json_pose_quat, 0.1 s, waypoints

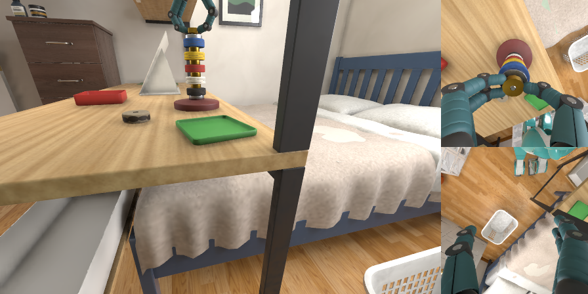R 335 -161 363, 0 0 -100, 0 100 0, 126, tips 0 -75 146, 12 74 147, -12 74 147. L 603 433 198, -1 0 -100, 21 -98 -1, 23, tips 0 20 129, 12 -20 130, -12 -20 130. Base. Head 34 23. Camera 167 52 107, 76 52 -39, 56 -83 0
{"right": {"position": [0.335, -0.161, 0.363], "rotation": [0.000, 0.000, 1.000, 0.000], "gripper": 0.126, "thumb": [0.000, -0.075, 0.146], "index": [0.012, 0.074, 0.147], "middle": [-0.012, 0.074, 0.147]}, "left": {"position": [0.603, 0.433, 0.198], "rotation": [0.003, -0.994, -0.106, 0.004], "gripper": 0.023, "thumb": [0.000, 0.020, 0.129], "index": [0.012, -0.020, 0.130], "middle": [-0.012, -0.020, 0.130]}, "base": [0.000, 0.000, 0.000], "head": [0.594, 0.398]}

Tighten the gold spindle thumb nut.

{"left": {"position": [0.602, 0.435, 0.198], "rotation": [0.003, -0.929, 0.369, 0.006], "gripper": 0.008, "thumb": [0.000, 0.013, 0.125], "index": [0.012, -0.014, 0.128], "middle": [-0.012, -0.014, 0.127]}, "head": [0.592, 0.397]}
